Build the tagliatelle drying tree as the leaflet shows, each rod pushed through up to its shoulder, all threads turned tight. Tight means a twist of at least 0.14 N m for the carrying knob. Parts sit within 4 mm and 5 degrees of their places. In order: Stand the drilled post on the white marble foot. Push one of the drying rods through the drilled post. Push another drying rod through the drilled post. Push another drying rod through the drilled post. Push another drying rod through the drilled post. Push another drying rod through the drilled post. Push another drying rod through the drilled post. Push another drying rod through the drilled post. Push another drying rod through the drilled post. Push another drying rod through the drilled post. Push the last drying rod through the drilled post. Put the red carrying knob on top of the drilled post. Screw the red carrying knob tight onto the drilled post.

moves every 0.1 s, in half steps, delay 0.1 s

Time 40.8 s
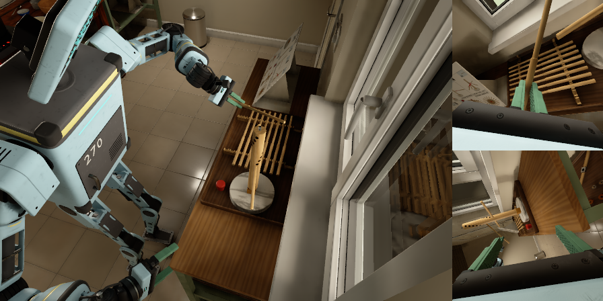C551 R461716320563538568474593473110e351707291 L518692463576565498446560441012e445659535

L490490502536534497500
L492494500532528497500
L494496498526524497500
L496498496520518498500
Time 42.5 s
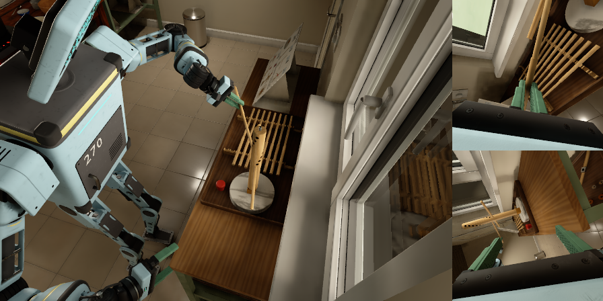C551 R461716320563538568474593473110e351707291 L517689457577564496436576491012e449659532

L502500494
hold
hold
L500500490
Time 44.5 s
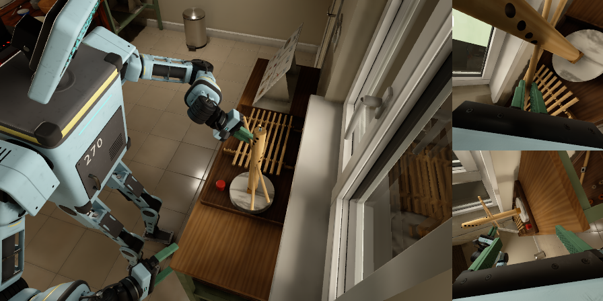C551 R461716320563538568474593473110e351707291 L524690413577563496437577492012e476675490

L503500478
L502500486
L502500492
hold
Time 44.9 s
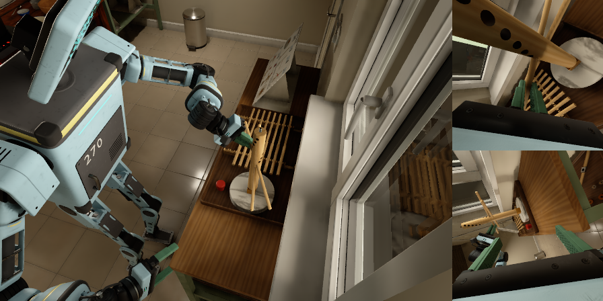C551 R461716320563538568474593473110e351707291 L525690408577563496437577492012e477675485

L500500498
hold
hold
L500500504
L500500508
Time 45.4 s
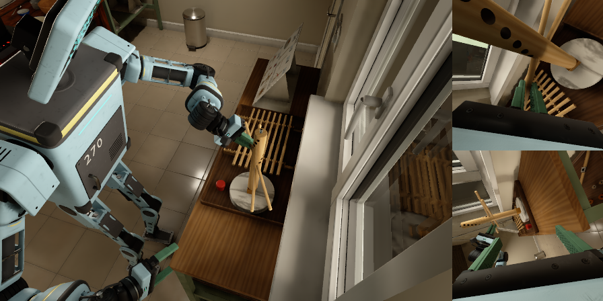C551 R461716320563538568474593473110e351707291 L525690408577563496437577491012e477675485

L500500508
L498500506
hold
L500500500500500500510
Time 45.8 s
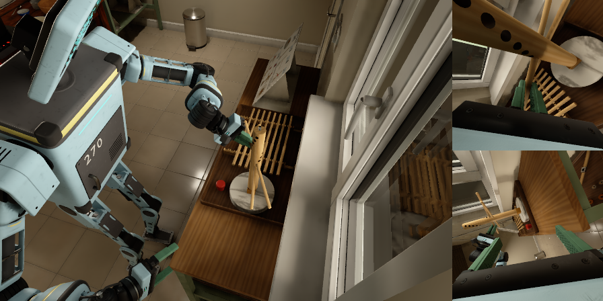C551 R461716320563538568474593473110e351707291 L525690410577563496437577492012e477675487

hold
hold
hold
L498498500
L490490500
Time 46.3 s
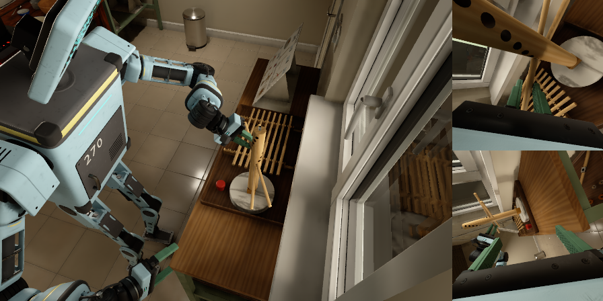C551 R461716320563538568474593473110e351707291 L525690409577563496437577492022e477675487

L478482501498498500500
L472484503486490500500
L468490503472480499495
L466500505464474497500
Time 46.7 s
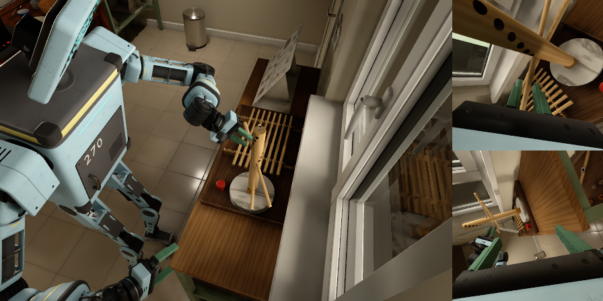C551 R461716320563538568474593473110e351707291 L521687410578563495437576486022e477676487

L466510509458472493500
L468520515456474489500
L468528521456476487500
L469532527456476487500
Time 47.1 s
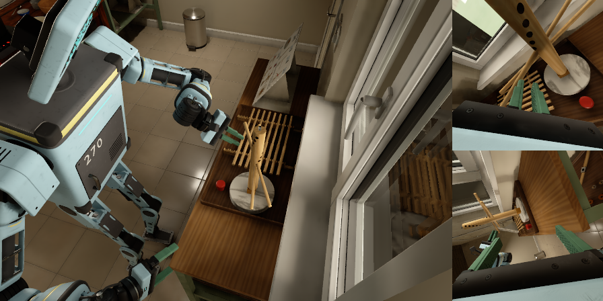C551 R461716320563538568474593473110e351707291 L513689412581557492446569452017e471684489

L471538533458476485500e451542543
L475542537460474485500e449536545
L479546540460472485500
L481548542460470487500
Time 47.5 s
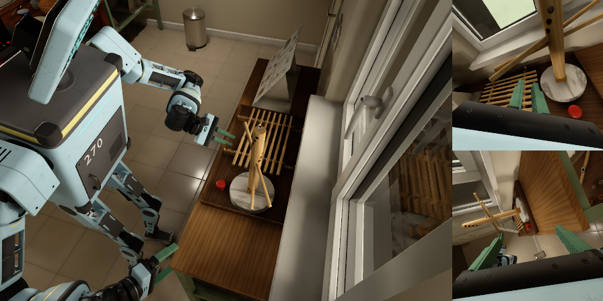C551 R461716320563538568474593473110e351707291 L507697419588546491465553423017e461694498

L485548544462470489500
L489546546462470491500
L491548546462468495500
L493548544462468499500
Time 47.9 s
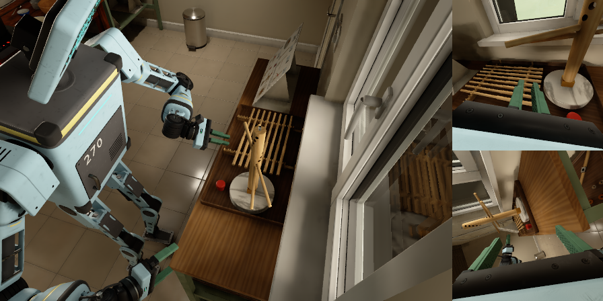C551 R461716320563538568474593473110e351707291 L504707428593537500488529405017e448701505

L497546540460468501500e466516511
L499544538458468503500e470512511
L501542536458470505500
L501538532456472505500
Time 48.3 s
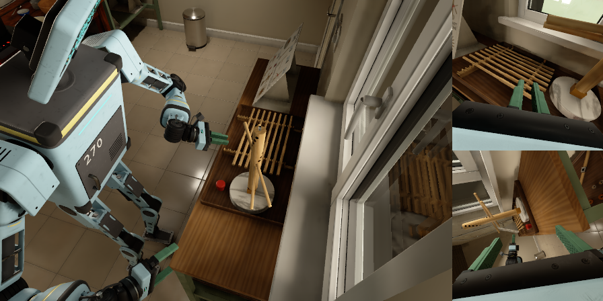C551 R461716320563538568474593473110e351707291 L503717437591540511512499401017e440705507

L503536528456472505500
L507532524454472505500
L509530522454474507500e478506505
L512528518454474505500e482504506
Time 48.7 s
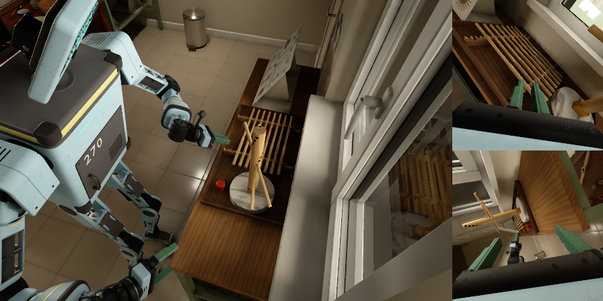C551 R461716320563538568474593473110e351707291 L504725444587548515533467412017e433708509

L514524516454474503500
L516520510454476503500
L520518508452474503500
L522512505454474501500
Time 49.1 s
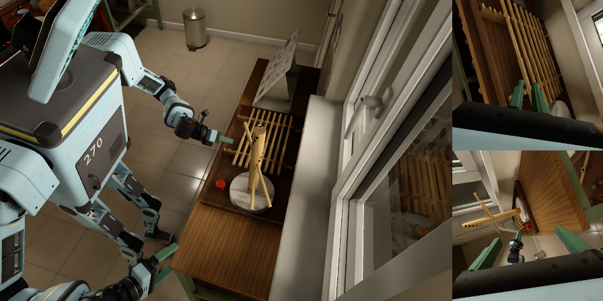C551 R461716320563538568474593473110e351707291 L507731447582556513550441437017e428709509

L520510500458474499500e486516484
L518508498466476499500e492514482
L516506498472480497500
L512504498482488498500
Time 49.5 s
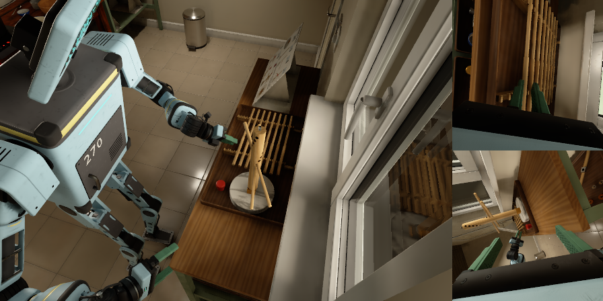C551 R461716320563538568474593473110e351707291 L511733448580560510560426469017e425713506

L506504500490492500500
hold
hold
hold
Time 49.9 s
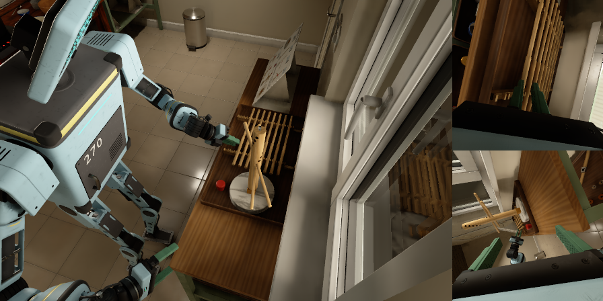C551 R461716320563538568474593473110e351707291 L513734448579560510561423481017e424715503

L504508500
L508516500
L512522500
L516526502
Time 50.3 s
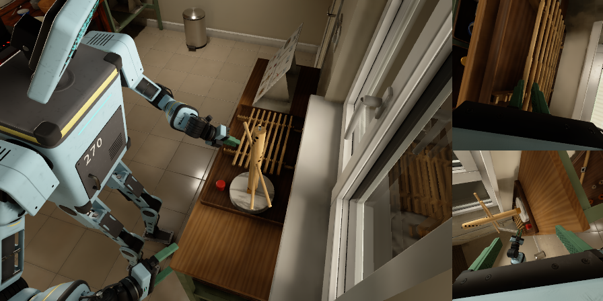C551 R461716320563538568474593473110e351707291 L514736448579560510561423481017e424715503

L518522502
L518516502
L514510502
L508506500
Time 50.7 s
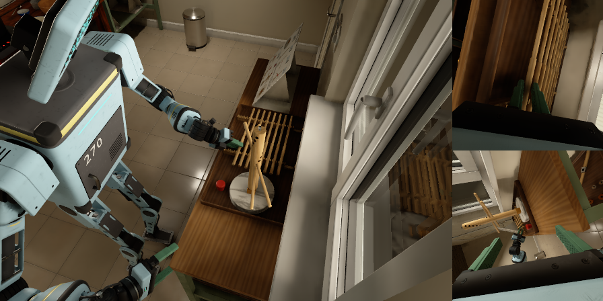C551 R461716320563538568474593473110e351707291 L518741448579560510561423481017e425715501

hold
L500500500500500500483
hold
hold
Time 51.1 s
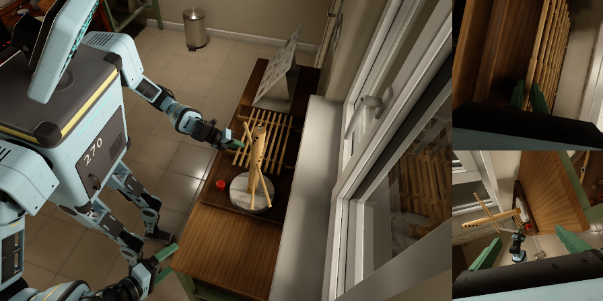C551 R461716320563538568474593473110e351707291 L519741448579560510561423481013e425715501

hold
L500498500
L500490500
L500478500500502500500e510492512
L502474498506512500500
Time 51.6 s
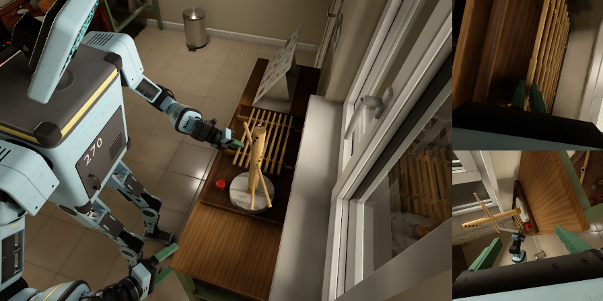C551 R461716320563538568474593473110e351707291 L519740448579560510561423481012e425715501

L504472498514524502500
L504468496522536502500
L504466494526544505500
L502462496528546507500e539442555
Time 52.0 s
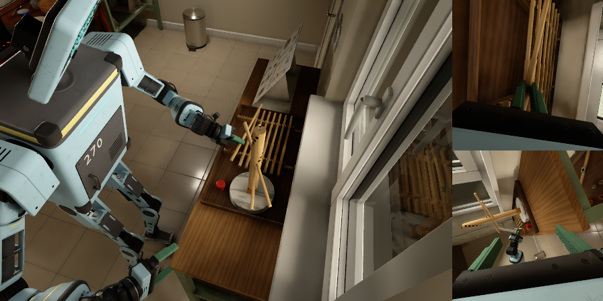C551 R461716320563538568474593473110e351707291 L519734448580560503557426463012e429710508

L500458496528548509500
L498456498528548509500
L498454500528546509500
L494452500528546509500
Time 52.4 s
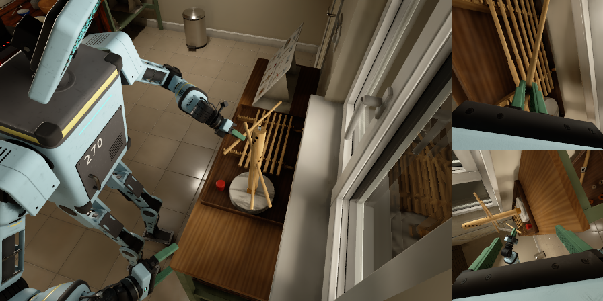C551 R461716320563538568474593473110e351707291 L519725447575565488541441431012e437697519

L492450500528546509500
L490448500528544507500
L490448502528544507500
L488446504528544507500
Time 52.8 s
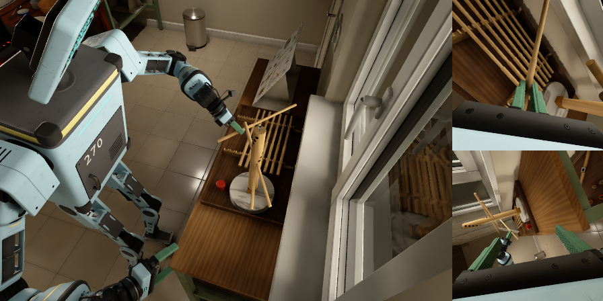C551 R461716320563538568474593473110e351707291 L518714447565573479515460410012e444683525

L486442506528544507500e522444514
L482440506528542505500e518448512
L480438508528544503500
L476434509526544503500
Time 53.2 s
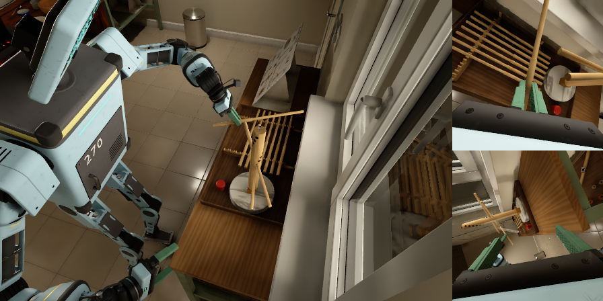C551 R461716320563538568474593473110e351707291 L514702448555580475485480403012e448672529

L472434511524544501500
L468434513524546499500
L464440515524548501500
L458452515522548501500
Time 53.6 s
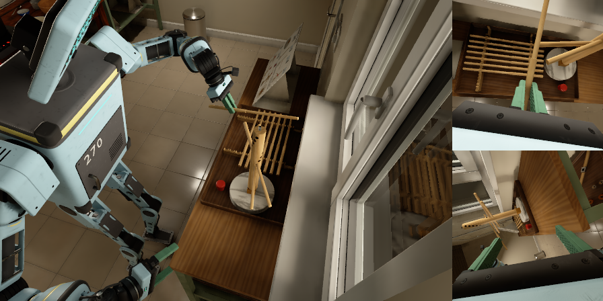C551 R461716320563538568474593473110e351707291 L508688451546585474453499412012e449663531

L456468517520548500500
L456492517520544500500
L460510515520540502500
L470522509518534502500
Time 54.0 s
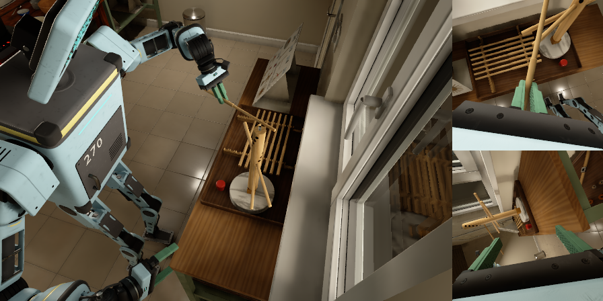C551 R461716320563538568474593473110e351707291 L499681454537589474425512435012e446656535

L480526504514526502500
L488522500510516502500
L494516498506510500500
hold
